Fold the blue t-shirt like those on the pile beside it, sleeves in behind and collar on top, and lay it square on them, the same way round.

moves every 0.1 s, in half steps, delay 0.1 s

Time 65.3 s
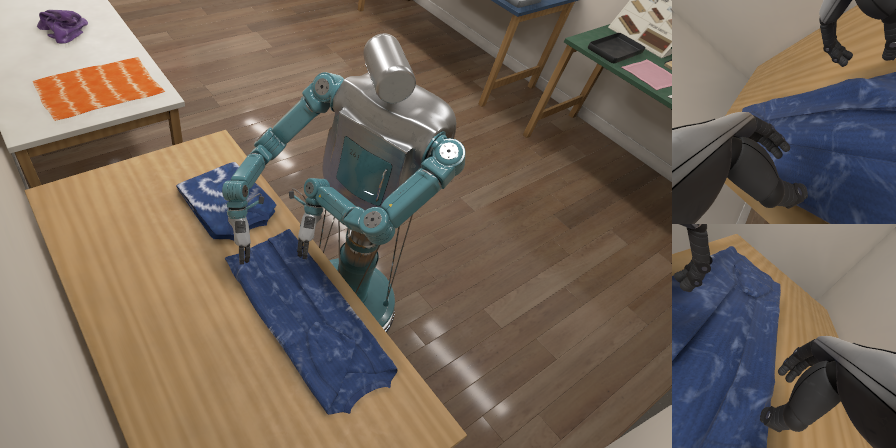C548 R463847523500600500522500403049t515515624i521579625m504579625e477801613 L513847534500600500508500600049t515485624i521421625m504421625e566783507

B481437561
B481439559
B482443555
B484448551
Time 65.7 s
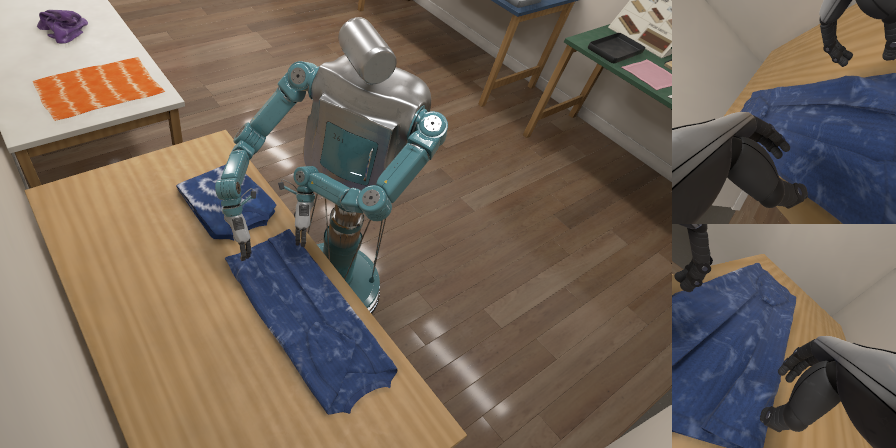C548 R461847527500600500540500408049t515515624i521579625m504579625e458801618 L509847547500600500490500599049t515485624i521421625m504421625e566783531

B486454545
B488461539
B489468531
B492476523
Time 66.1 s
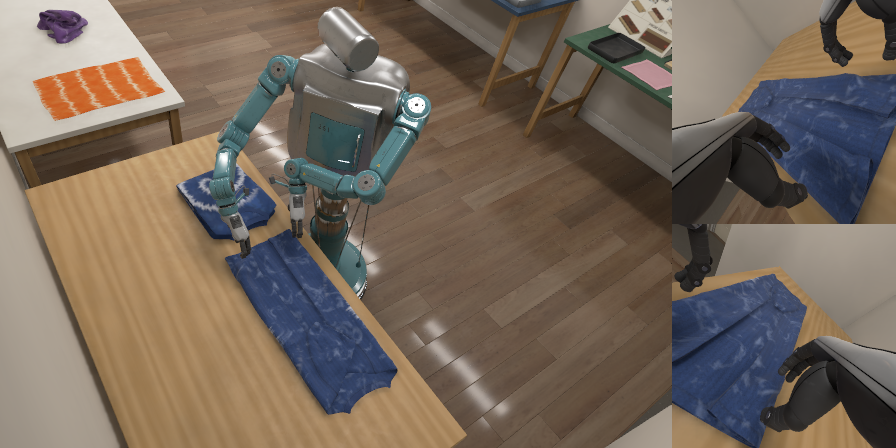C548 R460847529500600500552500415049t515515624i521579625m504579625e443801619 L504847555500600500476500597049t515485624i521421625m504421625e563783548

B495485515
hold
hold
hold
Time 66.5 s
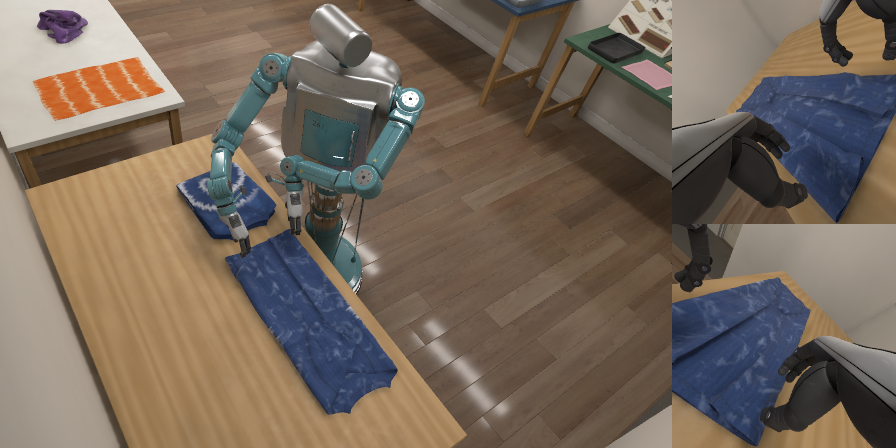C548 R459847529500600500555500417049t515515624i521579625m504579625e438801618 L502847557500600500473500596049t515485624i521421625m504421625e561783554

hold
hold
hold
hold
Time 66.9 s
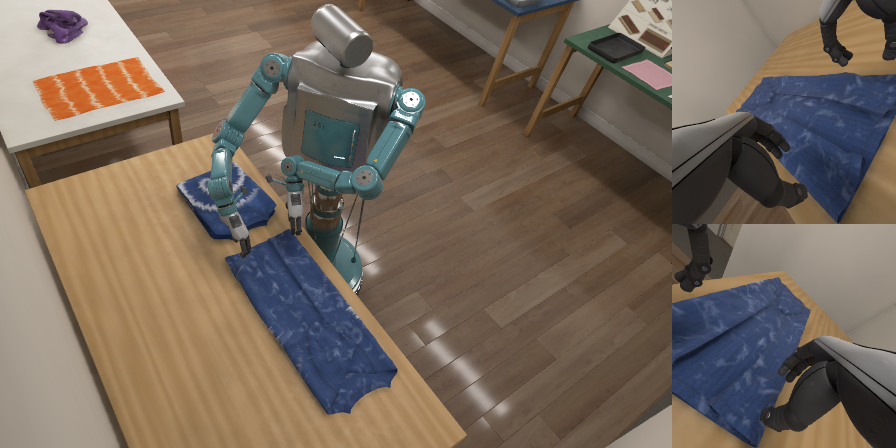C548 R459847529500600500555500417049t515515624i521579625m504579625e438802618 L502847557500600500473500596049t515485624i521421625m504421625e561783554

R496524495 L498524501e504524516
R489546489500498500500 L494548500500498500500e506546532
R489554489 L492554501e504550539
R492548490 L494548500500498500500e503542535
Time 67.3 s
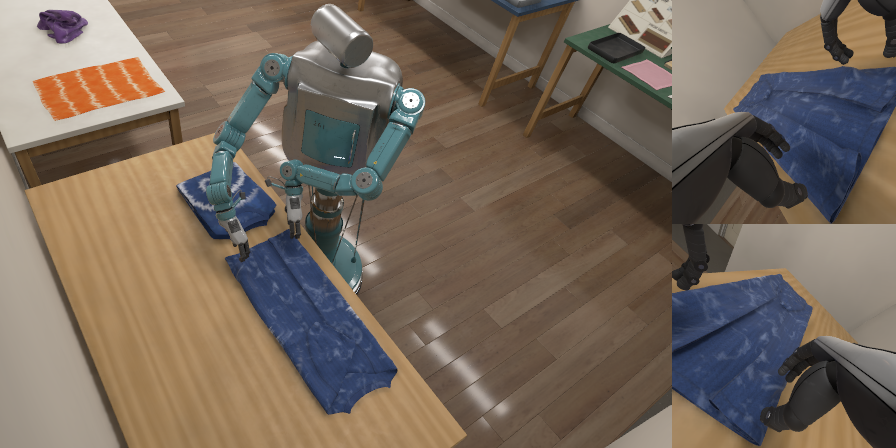C548 R458853528500600500556500417050t515515624i521579625m504579625e439802617 L502853557500600500472500596049t515485624i521421625m504421625e561788557

R493544494 L496544501500496500500e502536533
R496538495500498500500 L498538501e503532531
R497532497 L498532501e503524525
R499526498 L500528500e503518518
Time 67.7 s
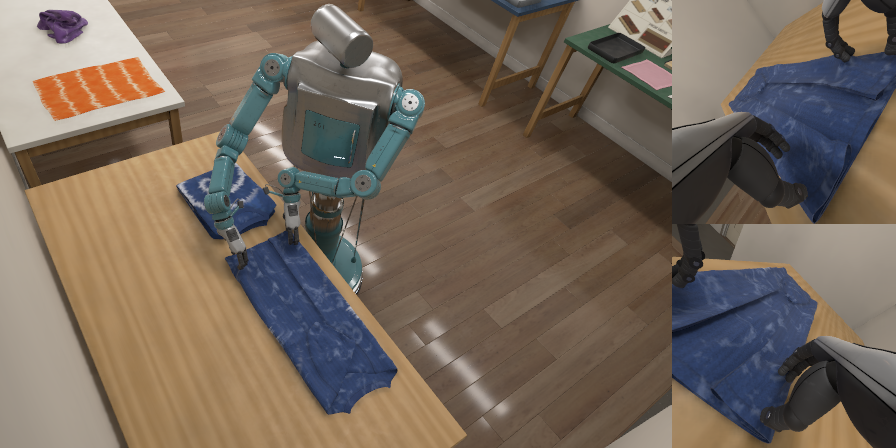C548 R457862526500600500557500418050t515515624i521579625m504579625e442802615 L501862558500600501470500595050t515485624i521421625m504421625e562795564

R500522500 L501524502e504516516
R500518500 L500520500e504514516
R500516500 L500516500e501512515
R500514500 L500514500e503510514
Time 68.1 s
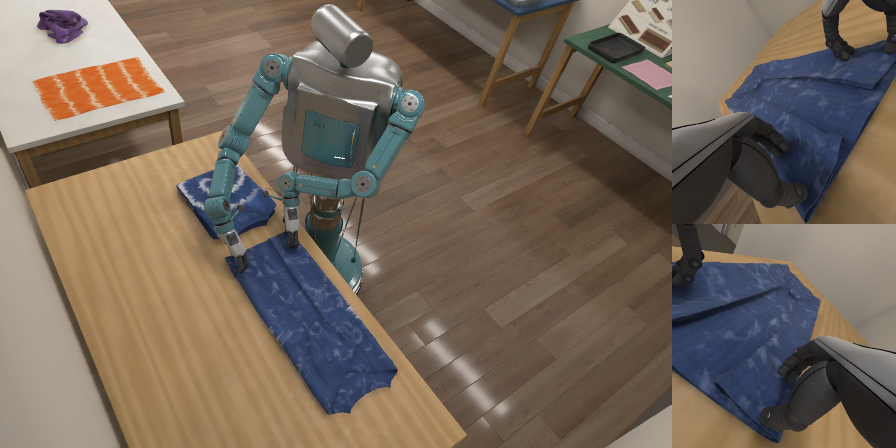C548 R457867526500600500557500418050t515515624i521579625m504579625e444803614 L501867558500600500470500595049t515485624i521421625m504421625e562799568

R500512500 L500512500e503510514
R500510500 L500508500e502510512
L501508502
Lt501500500
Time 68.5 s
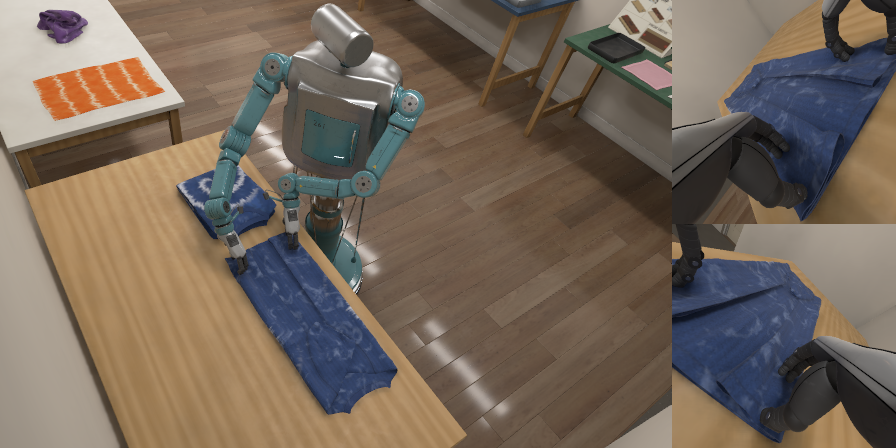C548 R457868526500600500557500418050t515514624i521579625m504579625e445803613 L501868558500600500470500595050t515485624i521421625m504421625e563801571

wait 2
Rt500503500i500499500m500499500 Lt501497500i500502500m500501500
Rt500511499i500494500m500497500 Lt501490499i500506499m500503499
Rt501519497i500489499m500494499 Lt501484498i499511499m500506499
Rt501520497i499488499m500493499 Lt501483497i499511498m500506499
Rt501516497i499489498m500493499 Lt502484497i500512498m500507499
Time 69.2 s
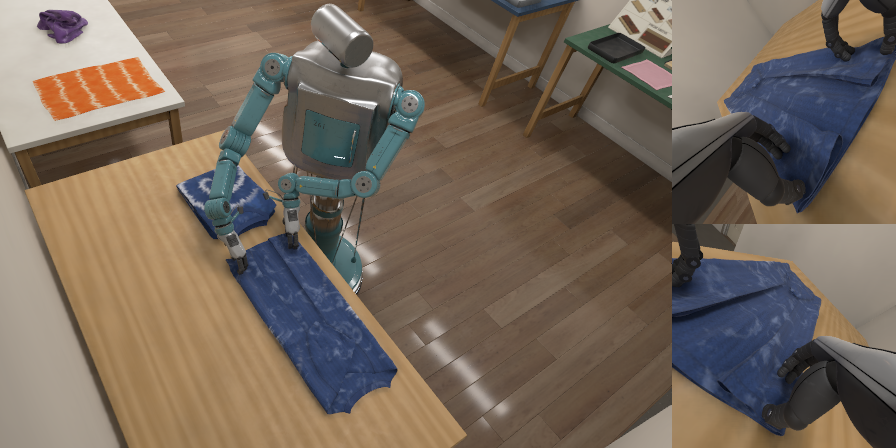C548 R457868526500600500557500418038t515522623i521574625m504576625e445803613 L501868558500600500470500595039t515478623i521425625m504424624e563801571

R501506502t500506499i500494499m500495500 L500506500t501493499i500508499m500505500
Rt500501500 L500504500t500500501i500504501
R501504502t500494502i500502501m500500501 L500504500t499504502i500501501
R502504499t499490503i500505502m500501501 L502504499
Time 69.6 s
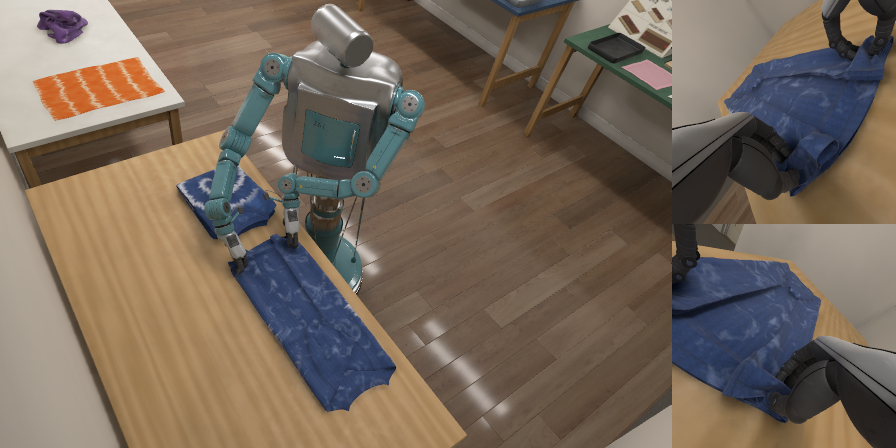C548 R457868526500600500557500418018t516534622i521565624m504569624e445803613 L501868557500600500470500595020t516467622i521433624m504430624e563801571

Rt499489502i500505501m500502501 L501506497t500505501i500499500m500500501
R502506499t499494502i500502501m500500501 L501506497t499506501i500498500m500500501
R501506497t500496501m500499501 L502506495t499507501i500497501
R503506497t500498501i500501501m500500501 L502506495t500504501m500499501
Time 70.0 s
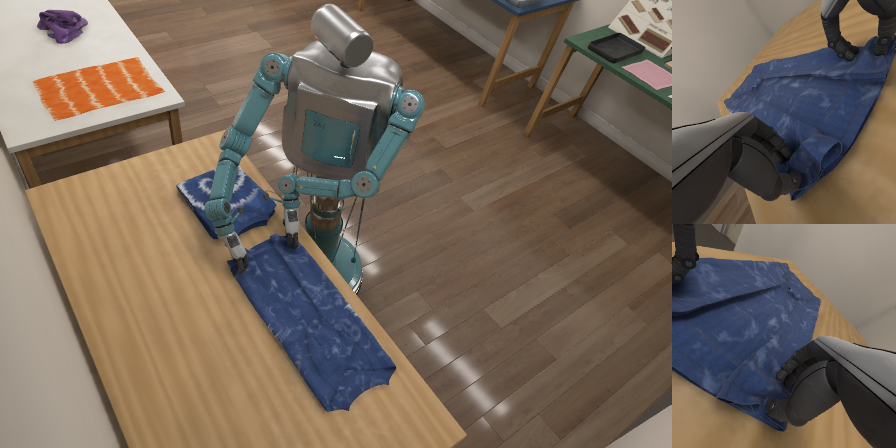C548 R458868525500600500557500418028t515526624i521568625m504569625e445803612 L501868557500600500470500595023t515471623i521434624m504431624e563801571

R503508497t501509498i500496499m500498499 L504506494t500495500i500502500m500501500
R503508497t502522494i500488497m500494498 L503506492t502484496i500509498m500504499
R503508497t503532488i500482493m500491496 L503506492t503472490i500516495m500509497
R505506496t503528488i499482493m500490497 L503506492t503472488i499518493m500510497
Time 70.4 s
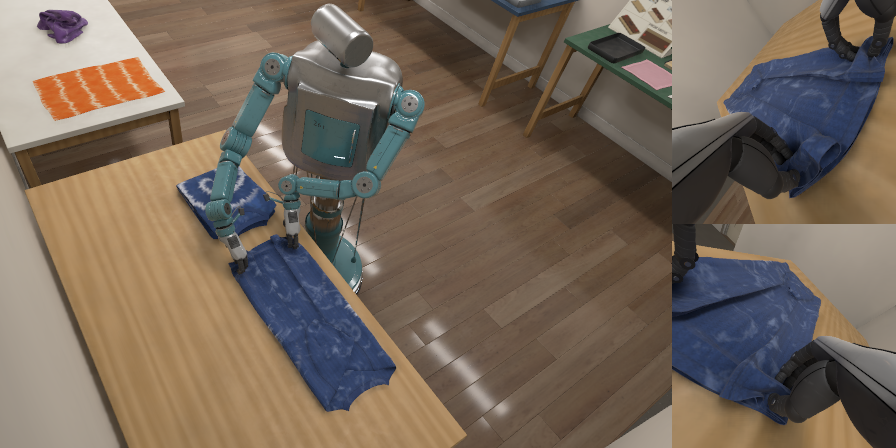C548 R458868524500600500557500418011t516537621i521561624m504565624e446802611 L501868556500600500470500595012t516463622i521438624m504435624e564801570

R503504497t502520491 L504504494i499515495m500508498
R503504497t502520491m500493498 L504504494t502480491i499515494m500507498
R502504495t502521490i500483494m500493498 L503504492i500516494
R502504495t502522490m500492498 L505504492t502478490i500517494m501507498
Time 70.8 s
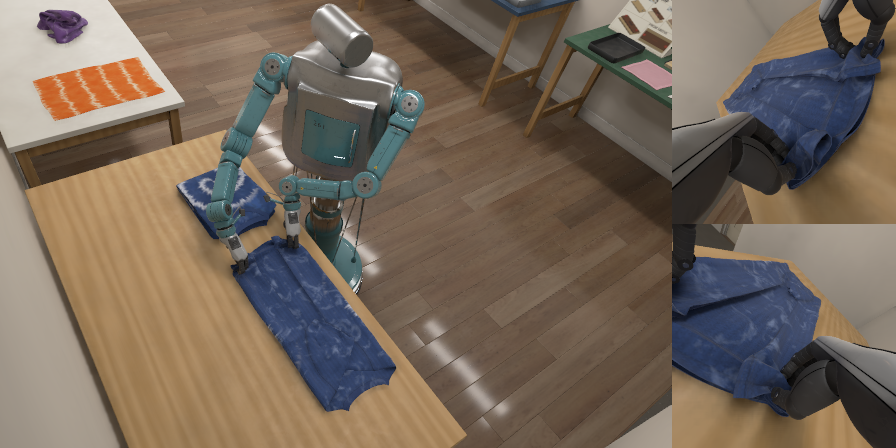C548 R459868523500600500557500418005t517541621i520561623m504562623e447802610 L502869555500600500470500596002t516458621i520441623m504440623e564801570

R503506497i500482493m501491497 Li500518493m501507498
R503506497t502523489i500481493 L504504494t502477489i500519493m500508498
Rt503524489m501491497 L504504494t502476488i500519492m500508497
Li499520492m500509497
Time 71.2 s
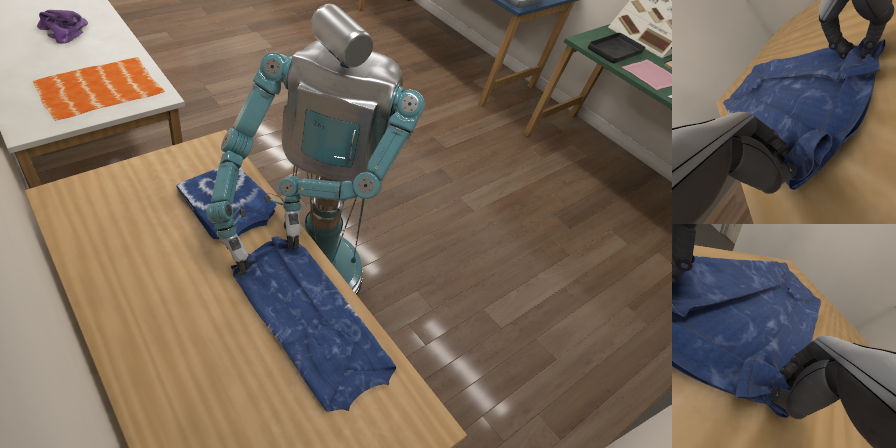C548 R459868523500600500557500418004t517541621i520560624m505561624e447802609 L502868554500600500470500595001t517458621i522441624m504441624e565801569

R502506499t502525488i500480492m500491496 Lt502475488
Rm500490496 Lt502474487
Rt502526487 L503506497i499520491m501509496
Ri499479491 Lt503473487i499521491
hold
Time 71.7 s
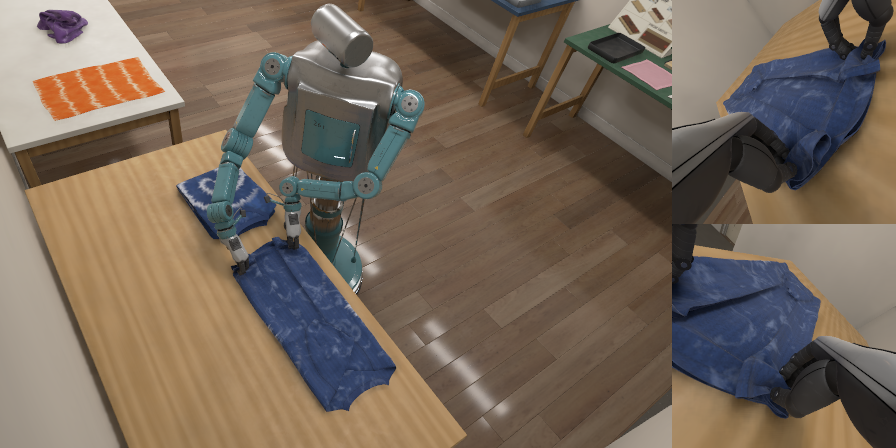C548 R460868522500600500557500418004t517541622i520560625m505560625e447802609 L502868553500600500470500596001t516458622i518441624m504443624e565801569

hold
Rm500490496 Lt504473486i503522491m500509496
hold
Lt503472485
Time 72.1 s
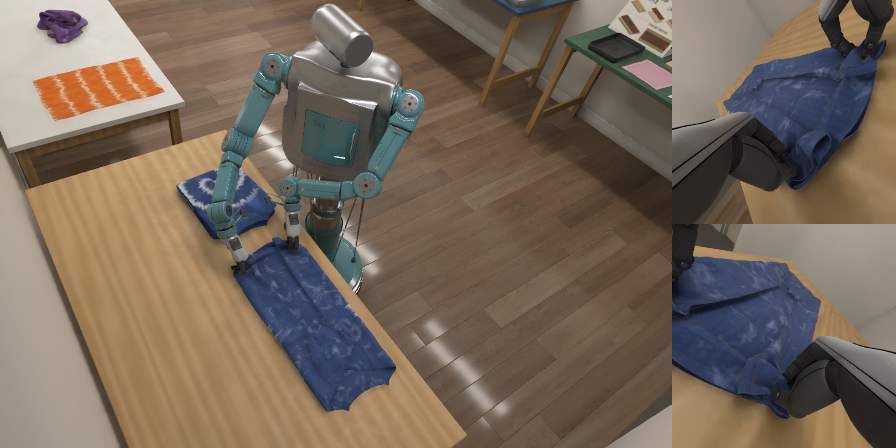C548 R460868522500600500557500418004t515541622i516559624m504560625e447802609 L502868553500600500470500595000t517458623i520442625m504444624e565801569

Rt504527487
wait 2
R499496498m501490495 L501496497t501471485
R499486498 L501484497
R500476496 L502476495i497522490
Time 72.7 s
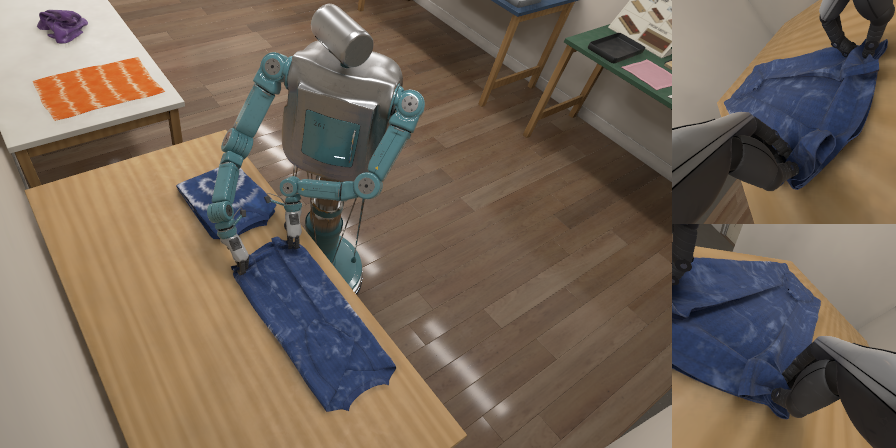C548 R460868522500600500557500418004t515541622i516560624m504559625e447802609 L503868553500600500470500595000t519458623i522442625m504444624e565801569

R503472497 L504472494m501509496
R506468493 L506468493500498500500
R507468491 L505468492
R506466489 L506466489500498500500e507488480
